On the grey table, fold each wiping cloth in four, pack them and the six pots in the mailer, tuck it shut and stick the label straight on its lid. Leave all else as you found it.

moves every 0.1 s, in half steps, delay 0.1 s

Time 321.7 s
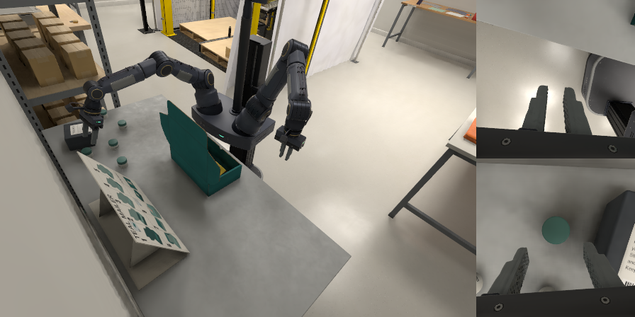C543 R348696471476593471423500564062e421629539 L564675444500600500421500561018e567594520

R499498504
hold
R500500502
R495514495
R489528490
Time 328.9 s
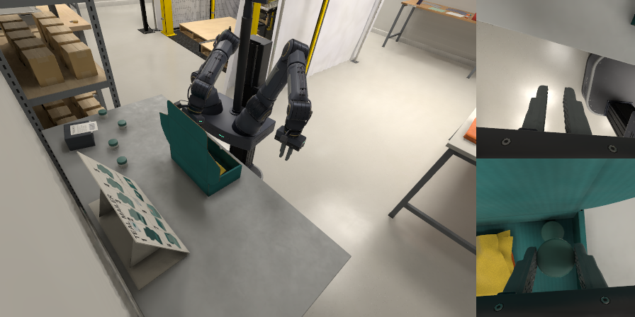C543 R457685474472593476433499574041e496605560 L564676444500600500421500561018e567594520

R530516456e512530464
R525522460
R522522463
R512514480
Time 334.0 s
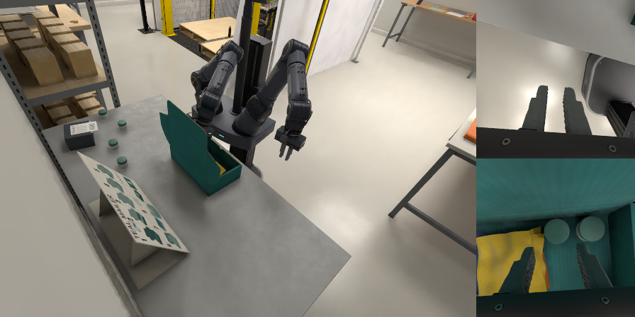C543 R467691463472593475433500574047e501614551 L564676444500600500421500561018e567594520

hold
R480494533503494496515
R461492564505488493500
R448490578508486491500
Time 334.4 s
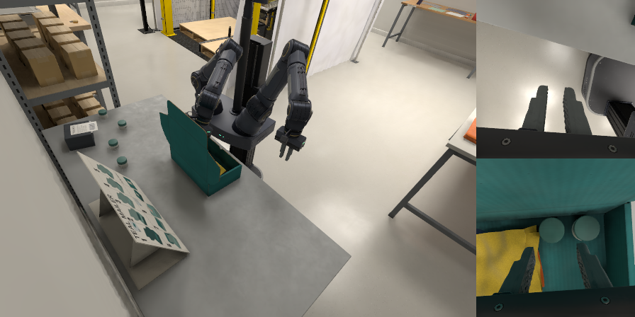C543 R464690467474593476431500572047e500612552 L564676444500600500421500561018e567594520

R449490575510486491500
R448492570509486493500
R443492572507488493500e451464538
R437494571505492497500
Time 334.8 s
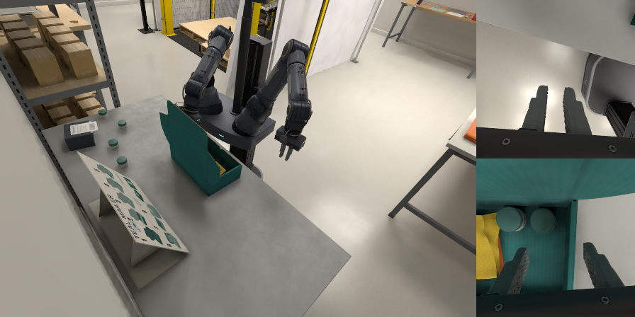C543 R453689482482596479424500565062e488601562 L564676444500600500421500561018e567594520

R431494570
R429494569
R428494569
R430496567
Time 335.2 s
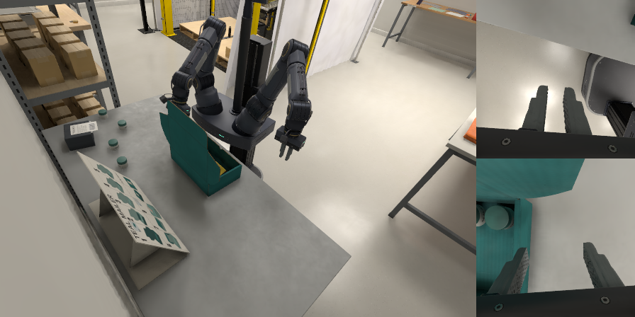C543 R439688496484597480422500563062e479595570 L564675444500600500421500561018e567594520

R433496562
R439496551e467490525
R442498541e471494515
R434500519e468500495
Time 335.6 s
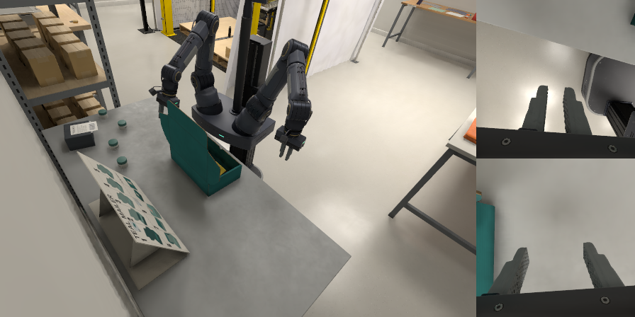C543 R425687508484597480422500563062e470592578 L564675444500600500421500561018e567594519

R421500497e460506471
R413498473e456514448
R410498456500500500500e454520435
R418498446e457528430
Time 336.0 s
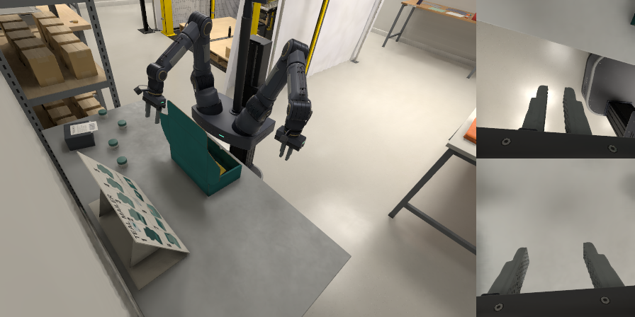C543 R409687505484597480422500563062e462593573 L564675444500600500421500561018e567594520

R429500439e461532429
R447502430
R459504420
R470508414
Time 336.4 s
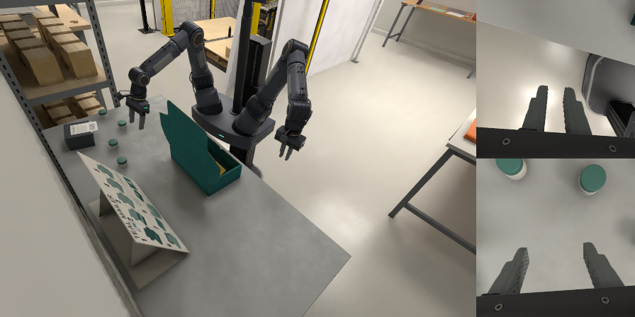C543 R395688491484597480422500563062e454599558 L564675444500600500421500561018e567594520

R477510411
R482512416
R484516424498498500500
R487522435498490500500
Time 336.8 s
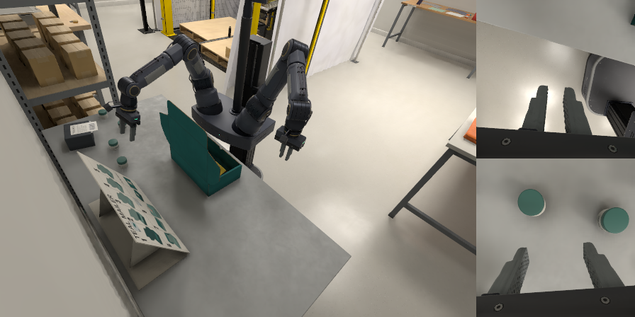C543 R390690473484597480422500563062e448610543 L564676444500600500421500561018e567594520

R488530441498482500500
R491538448498480502500
R493540456498482502500
R496524475500488500500
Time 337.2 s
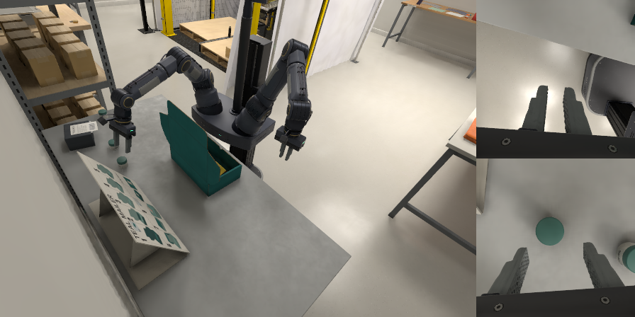C543 R388697460486597478415500553062e442621534 L564675444500600500421500561018e567594520

R499508492
hold
hold
R498512500
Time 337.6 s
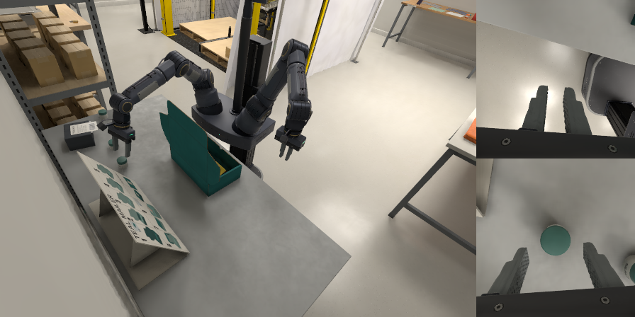C543 R388700458487597478413500550062e440625532 L564675444500600500421500561018e567594520

R494528497
R495536495e498522486
R495536495e498524486
R495534493
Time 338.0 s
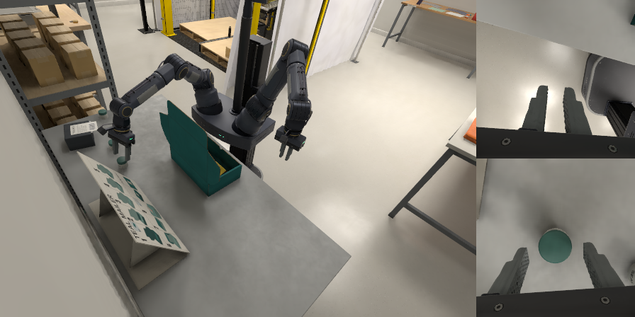C543 R387705456487597478413500550062e440627530 L564675444500600500421500561018e567594520

R495532495
R498518498
hold
hold
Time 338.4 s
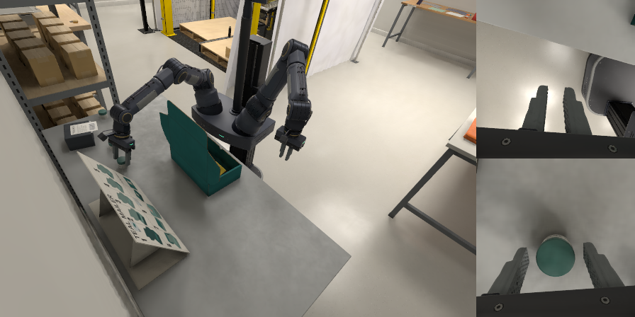C543 R386711455487597478413500550062e439631528 L564675444500600500421500561018e567594520

hold
R499498504498500500497
hold
hold
R500500502500500500497
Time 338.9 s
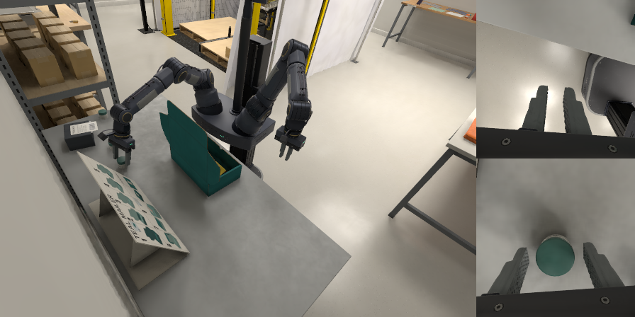C543 R386711455487597477413500550059e439631528 L564675444500600500421500561018e567594520

hold
R500498502500500500497
hold
R499498504500500500497
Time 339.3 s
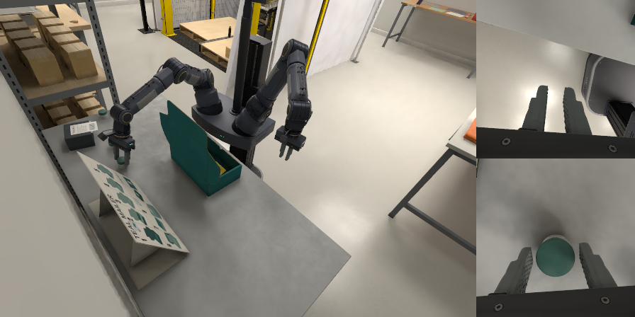C543 R386711455487597477413500550053e439631528 L564675444500600500421500561018e567594520

hold
R500498502500500500497
hold
R500500502500500500497
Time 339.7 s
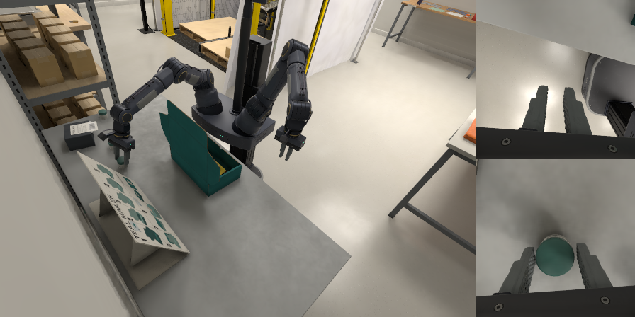C543 R386711455487597478413500550047e439631528 L564675444500600500421500561018e567594520

hold
R500498502500500500497
hold
R499498504500500500497
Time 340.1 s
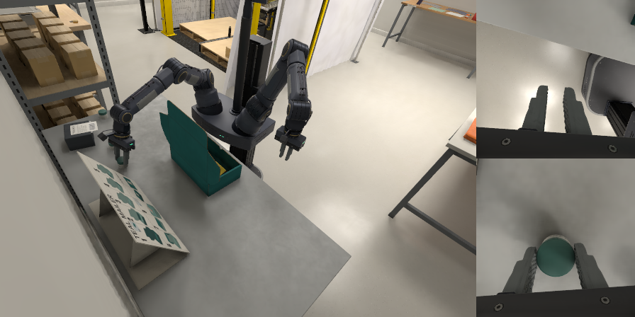C543 R386711455487597478413500550042e439631528 L564675444500600500421500561018e567594520

hold
R502498502500500500497
R502498502500500500497
R500498502
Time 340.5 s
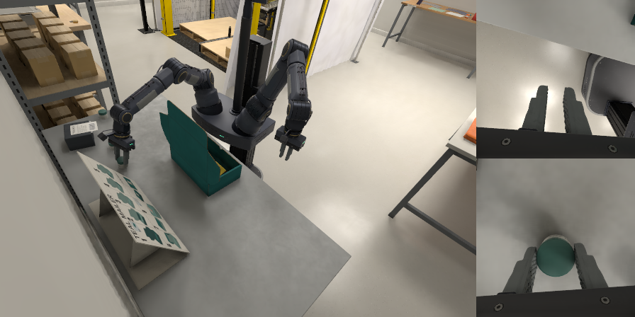C543 R386711455487597478413500550041e439631528 L564675444500600500421500561018e567594520

R500498502498500500497
R500498502
hold
R501486504
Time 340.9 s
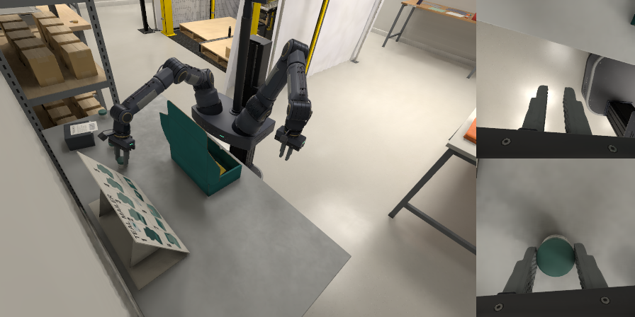C543 R386711455487597477413500550041e439631528 L564675444500600500421500561018e567594520

R503462505
R507444507
R508438512500502500500
R508440528500508500500
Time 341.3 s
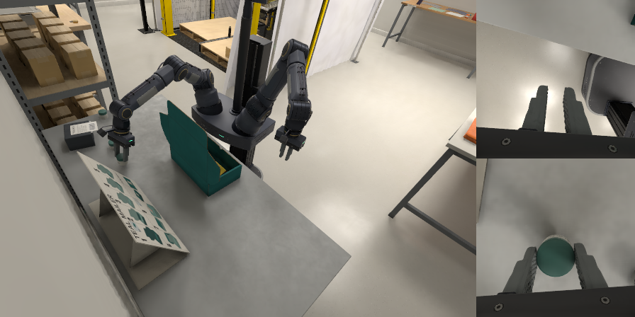C543 R387704456487597477413500550041e439628530 L564675444500600500421500561018e567594520

R505438554500514500500
R508440574500518500500
R512450587500518500500e540434551
R517462594502516500500
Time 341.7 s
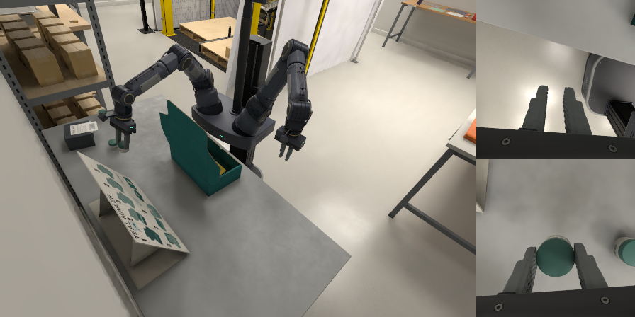C543 R389692465485597478418500557041e444616538 L564675444500600500421500561018e567594520

R523474593
R527482594
R531486594
R540488590
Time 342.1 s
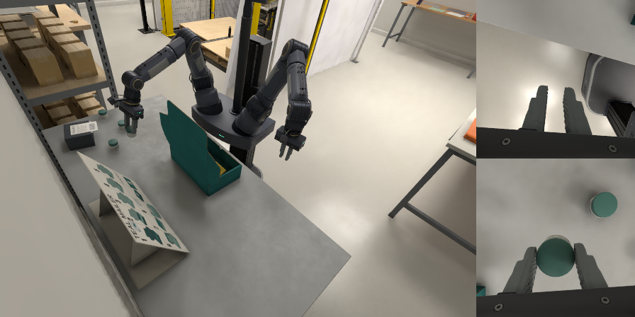C543 R393686484484597480422500563041e452603551 L564676444500600500421500561018e567594520

R547492583500500500500
R561496571
R580498566e547472573
R595498552e552480566
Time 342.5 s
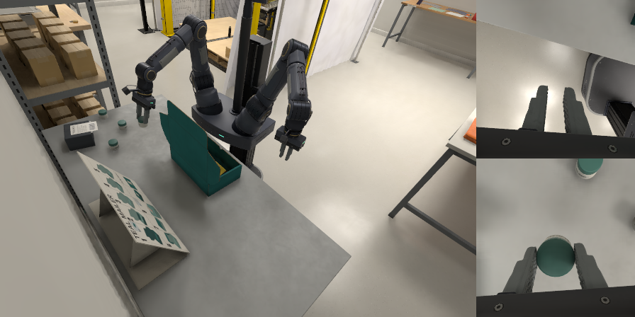C543 R403685501484596479422500563041e457594568 L564675444500600500421500561018e567594520

R599498539e551486557
R594498518
R582500494500502500500
R570500469500506500500
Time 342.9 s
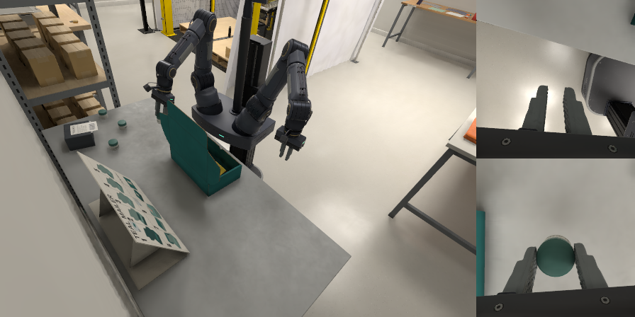C543 R423684509483596479422500563041e468591581 L564675444500600500421500561018e567594519

R571500451500508498500
R575500440500510498500
R582500435500512500500
R580502434500512500500e563532450
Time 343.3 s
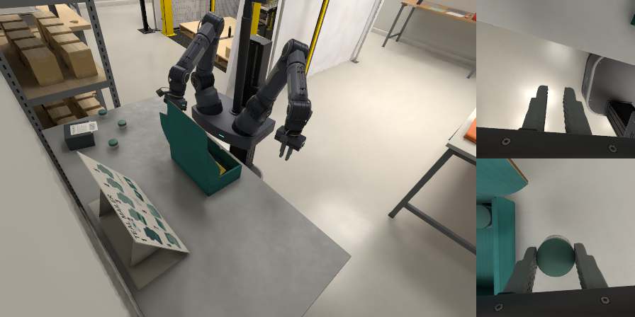C543 R438685500483597481426500567041e478593575 L564675444500600500421500561018e567594520

R576502436500510500500
R564506444498508500500
R553510452498506498500
R537520462500504498500
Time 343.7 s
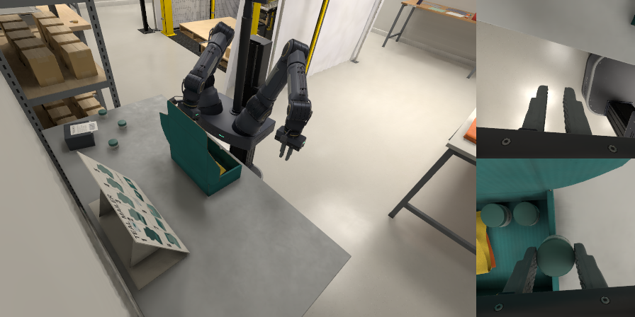C543 R454686486481597483432499573041e490600566 L564676444500600500421500561018e567594520

R528532464500502500500
R518532475
hold
hold
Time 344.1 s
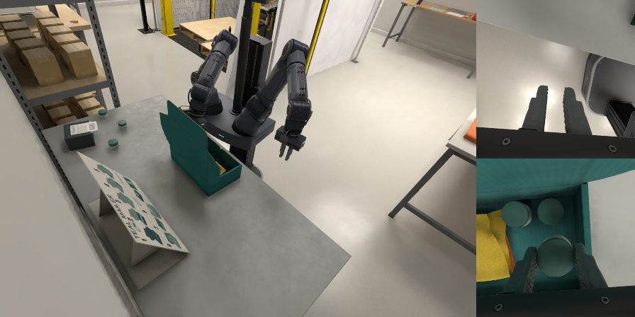C543 R461692479480597483433499574041e494606558 L564676444500600500421500561018e567594520

R499498504
hold
hold
R498516502
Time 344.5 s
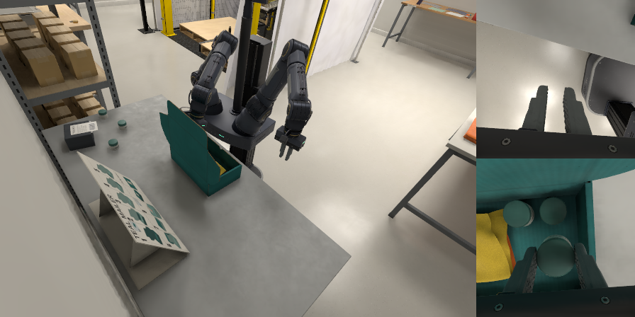C543 R461692478481597483433500574041e494606558 L564675444500600500421500561018e567594520

R498534502
R496542499
R494538497
R492536497
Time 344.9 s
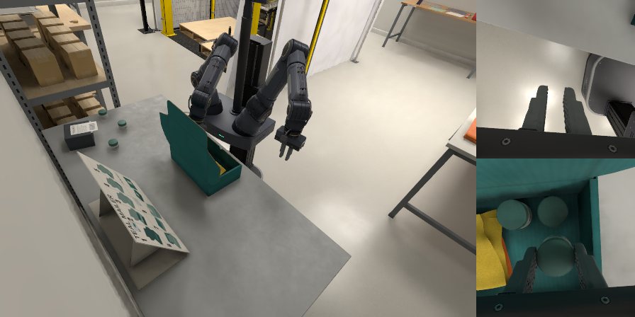C543 R461699478481597483433499574041e494607555 L564675444500600500421500561018e567594520

R492534497e503516480
R494532497e505516483
R496526499e502512486
R498522502e500508488
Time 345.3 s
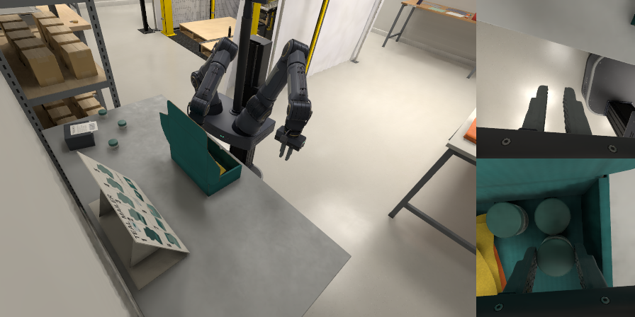C543 R459707477480597483433499574041e494611551 L564676444500600500421500561018e567594520

R499518504e502506490
R502512502
hold
R500498502
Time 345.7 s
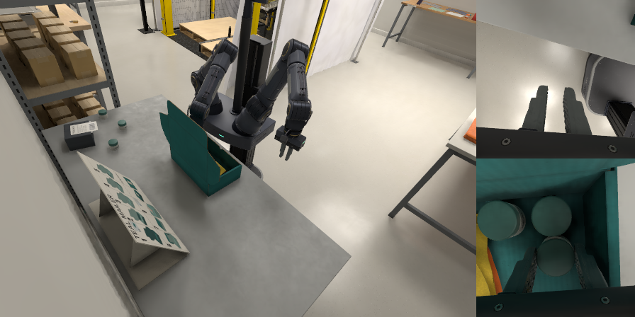C543 R459710477481597483433500574041e495612549 L564675444500600500421500561018e567594520

hold
R500498502498500500506
hold
R502498502500500500500
hold
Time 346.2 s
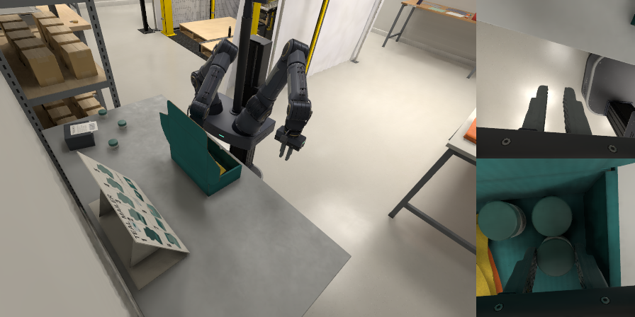C543 R459710477481597482433500574041e495612549 L564675444500600500421500561018e567594520

R500498502
hold
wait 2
R501488504
R503478507
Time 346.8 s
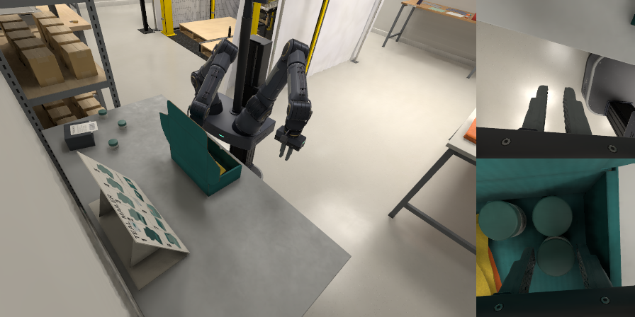C543 R459710477481597483433500574047e495612549 L564675444500600500421500561018e567594520

R505468507
R507464507
R511454508
R511448510
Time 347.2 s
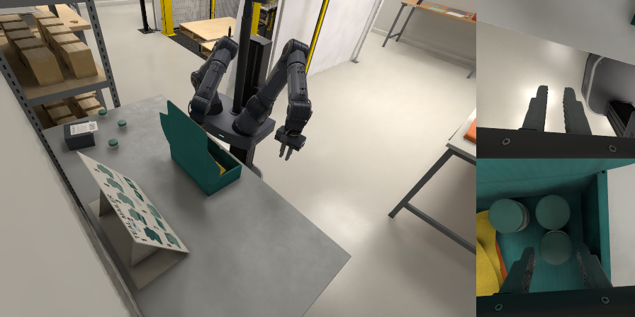C543 R461703478481597483433500574047e495610552 L564675444500600500421500561018e567594520

R512440512
R512438512
R509458508
hold
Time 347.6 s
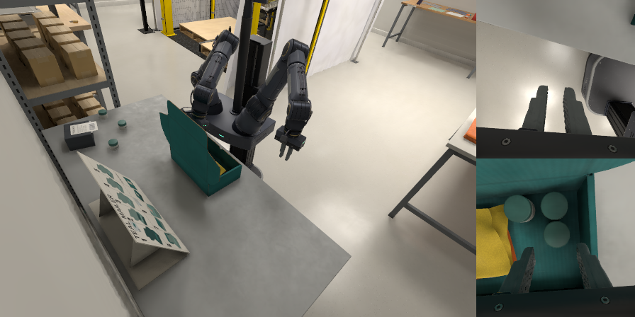C543 R463691480481597482433500574047e495605559 L564675444500600500421500561018e567594520

hold
hold
hold
R471494530500496500515
R442490555500494500500e472470536
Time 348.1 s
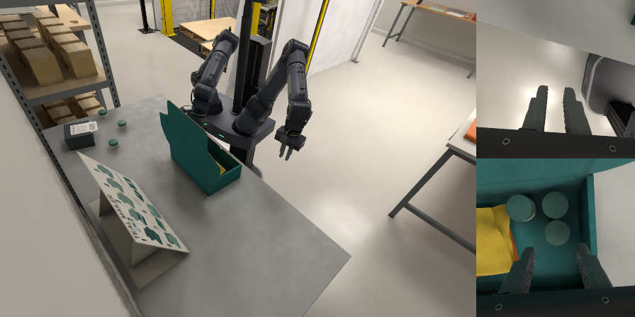C543 R463691479481597483433500574047e495605560 L564675444500600500421500561018e567594520

R428486565500492500500e463466540
R429488561500492500500e457470539
R425490560500494500500e453472537
R421494562
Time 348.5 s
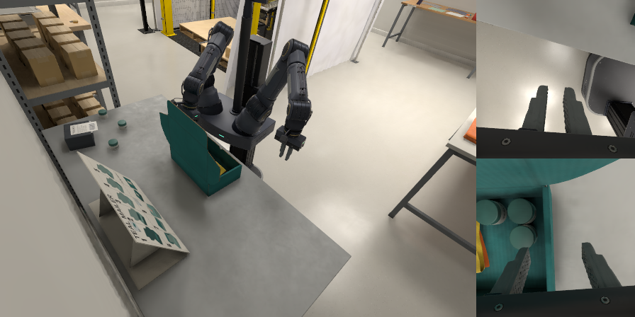C543 R450689491482597482429500571062e487598568 L564675444500600500421500561018e567594520

R419494557500498500500
R414494554
R413494548
R416496543
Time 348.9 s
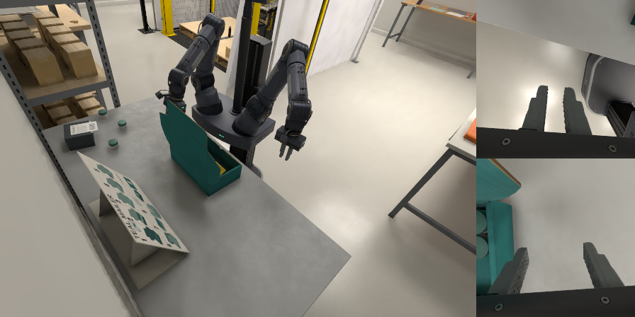C543 R433688503482597481428501569062e476593574 L564675444500600500421500561018e567594520

R417498535
R419498525
R415500508e462506473
R410504493e459512457
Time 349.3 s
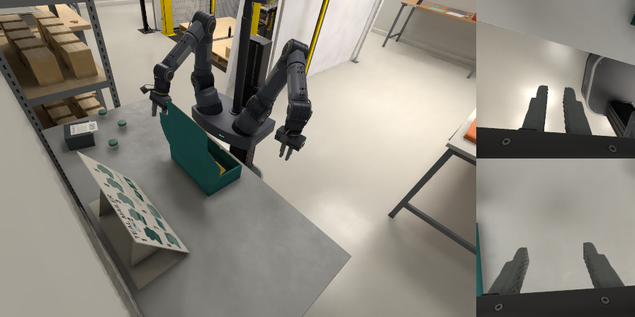C543 R415687509482597481428500569062e465592576 L564675444500600500421500561018e567594520

R402508477
R400510469
R407512464
R416512459
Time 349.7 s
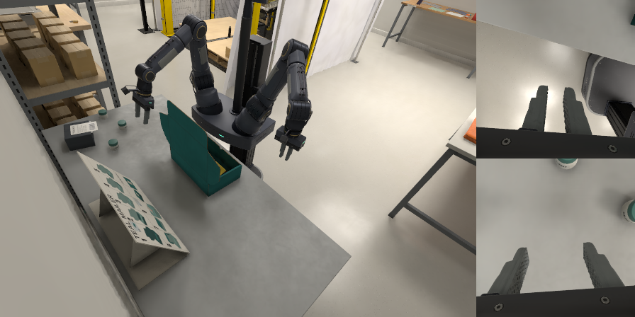C543 R395689505482597482428500569062e455596565 L564675444500600500421500561018e567594520

R426514459500498500500
R438518459500496502500
R444522460498494502500
R450526461498494500500
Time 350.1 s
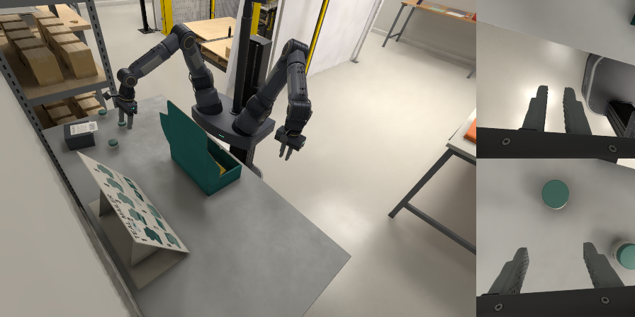C543 R379692496483597482427500568062e444604554 L564675444500600500421500561018e567594520

R454530462498494500500
R462532463500494502500
R477520478
R491506492498498500500
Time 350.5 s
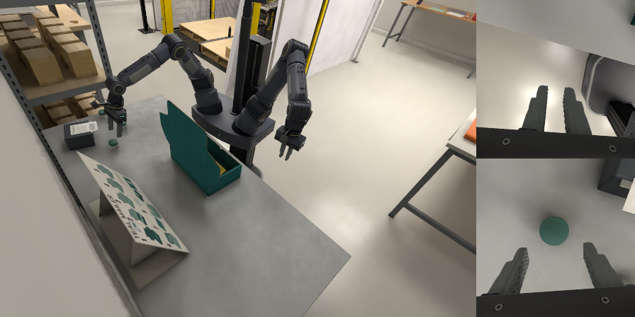C543 R369699488483597481424500565062e435612546 L564675444500600500421500561018e567594520

hold
hold
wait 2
R502500500
hold
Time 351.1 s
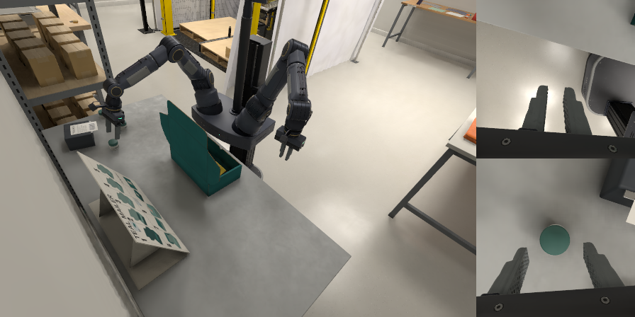C543 R368700486484597480423500564062e433614545 L564675444500600500421500561018e567594520

hold
hold
R498512500
R494528497e497518481
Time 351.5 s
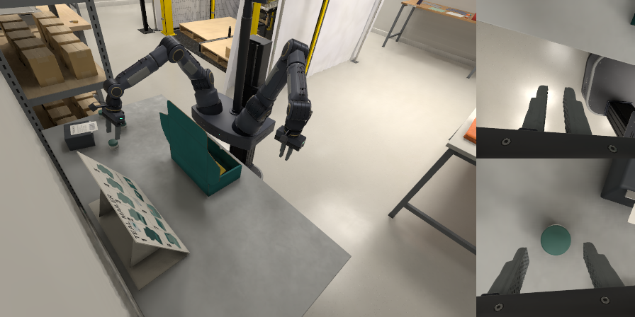C543 R368700486484597480423500564062e434614545 L564675444500600500421500561018e567594520

R493536495e495522479
R493534493e491522482
R495534495
R495532495
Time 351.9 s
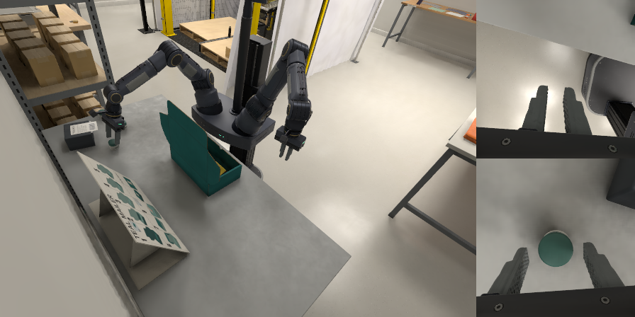C543 R367707485484597480423500564062e432617542 L564675444500600500421500561018e567594520

R496520497
hold
hold
hold
R502498502500500500497
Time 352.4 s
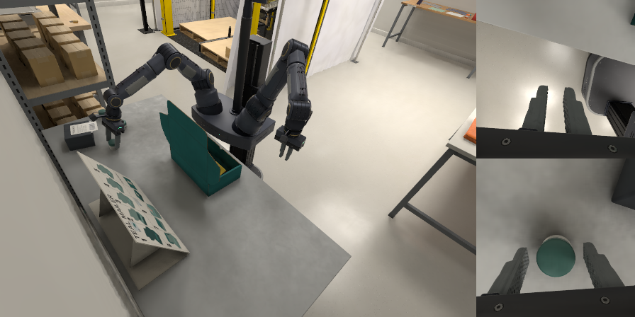C543 R366711484484597480423500564062e431620540 L564675444500600500421500561018e567594520

hold
hold
hold
R500500502500500500497
hold
